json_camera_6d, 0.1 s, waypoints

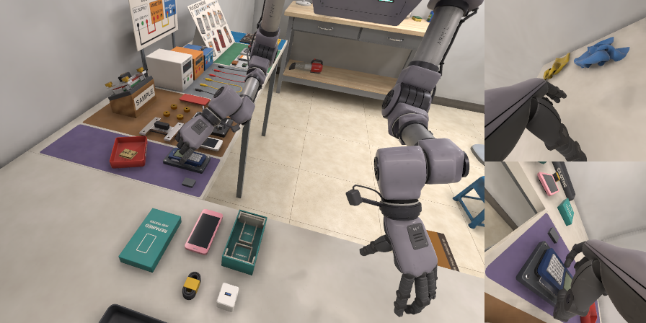R -185 -20 860, -56 55 62, -37 50 -78, 27, tips 14 18 109, 23 75 110, 5 45 63, -12 43 56, -28 41 51. L 275 227 519, -8 76 65, -29 -64 71, 96, tips 15 12 123, 26 -105 124, 5 -106 125, -16 -106 122, -40 -102 103. Base. Camera 585, 8 -75 -65
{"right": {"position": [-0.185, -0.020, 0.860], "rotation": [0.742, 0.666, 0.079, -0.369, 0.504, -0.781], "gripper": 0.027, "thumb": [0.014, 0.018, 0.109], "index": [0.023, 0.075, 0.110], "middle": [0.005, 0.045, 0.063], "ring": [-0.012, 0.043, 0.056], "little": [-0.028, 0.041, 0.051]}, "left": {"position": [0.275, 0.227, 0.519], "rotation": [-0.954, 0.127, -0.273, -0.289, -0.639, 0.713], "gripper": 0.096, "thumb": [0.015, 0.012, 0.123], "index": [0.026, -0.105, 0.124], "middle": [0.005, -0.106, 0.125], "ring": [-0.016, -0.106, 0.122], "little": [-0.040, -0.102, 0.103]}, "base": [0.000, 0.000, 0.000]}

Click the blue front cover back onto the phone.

{"right": {"position": [-0.185, -0.022, 0.857], "rotation": [0.731, 0.676, 0.092, -0.368, 0.504, -0.782], "gripper": 0.011, "thumb": [0.016, 0.029, 0.106], "index": [0.022, 0.063, 0.106], "middle": [0.005, 0.045, 0.064], "ring": [-0.012, 0.043, 0.056], "little": [-0.027, 0.040, 0.051]}, "left": {"position": [0.275, 0.227, 0.520], "rotation": [-0.954, 0.126, -0.273, -0.289, -0.639, 0.713], "gripper": 0.096, "thumb": [0.015, 0.012, 0.123], "index": [0.026, -0.105, 0.124], "middle": [0.005, -0.106, 0.125], "ring": [-0.016, -0.106, 0.122], "little": [-0.040, -0.102, 0.103]}, "base": [0.000, 0.000, 0.000]}
